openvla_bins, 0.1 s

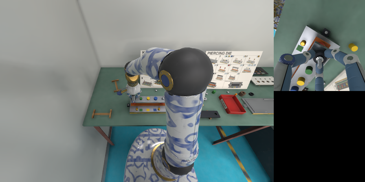R -21 46 702, 1 61 79, -3 -79 61, 24, tips 0 -18 146, 18 10 147, -17 10 146. Base. Camera 688, 0 -61 -79

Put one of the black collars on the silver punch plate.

128 128 128 128 128 128 45 128 126 129 130 129 129 126 129 129 128 128 128
